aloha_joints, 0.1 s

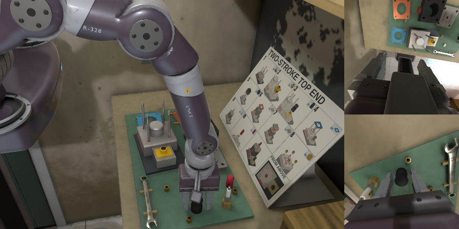R joints 5 55 38 70 0 16 -84, 458 -222 37, 0 0 -100, -98 17 0, 47. L joints -6 13 19 115 0 33 6, 384 155 300, 0 0 -100, 0 -100 0, 94. Torso joints 859. Base. Camera 291 -697 677, 17 80 -58, 98 -21 0
[-0.103, 0.220, 0.340, 2.012, 0.000, 0.572, 0.103, 1.00, 0.081, 0.959, 0.666, 1.226, -0.005, 0.287, -1.473, 0.50, 0.859, 0.000, 0.000, 0.000]

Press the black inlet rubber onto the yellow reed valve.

[-0.103, 0.220, 0.339, 2.011, 0.000, 0.572, 0.103, 1.00, 0.087, 0.955, 0.669, 1.230, 0.023, 0.280, -1.505, 0.30, 0.859, 0.000, 0.000, 0.000]
